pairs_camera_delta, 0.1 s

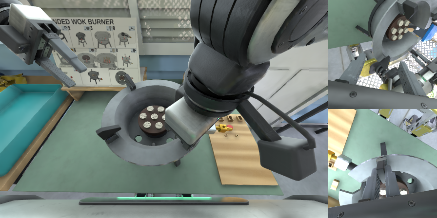R 58 58 236, 1 61 79, -76 52 -39, 11. L -225 -85 273, 59 71 38, 78 -39 -49, 62. Base. Head 0 52. Camera 496, 0 -62 -79

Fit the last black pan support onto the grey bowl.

R: position x=+0 y=+2 z=+3 rotation rx=+0.1 ry=+0.0 rz=+0.0 grip=-11 | base forward=+0 left=+0 turn_left=+0.0 | head pan=+0.1 tilt=-0.1
